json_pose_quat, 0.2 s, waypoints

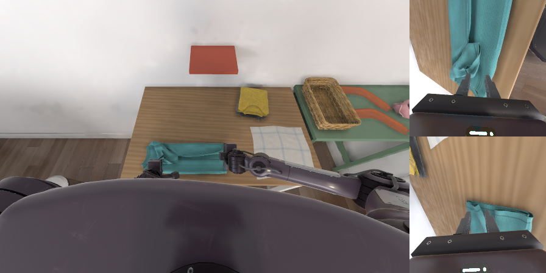R 398 -66 48, 52 14 -84, -84 -8 -53, 31. L 287 234 60, 53 14 -84, -84 -8 -54, 33. Base. Camera 118 8 728, 46 5 -88, 10 -99 0
{"right": {"position": [0.398, -0.066, 0.048], "rotation": [0.234, -0.719, 0.636, -0.154], "gripper": 0.031}, "left": {"position": [0.287, 0.234, 0.060], "rotation": [0.236, -0.719, 0.634, -0.158], "gripper": 0.033}, "base": [0.000, 0.000, 0.000]}

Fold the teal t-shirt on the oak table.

{"right": {"position": [0.393, -0.065, 0.058], "rotation": [0.222, -0.724, 0.639, -0.135], "gripper": 0.034}, "left": {"position": [0.283, 0.232, 0.072], "rotation": [0.220, -0.722, 0.641, -0.138]}}
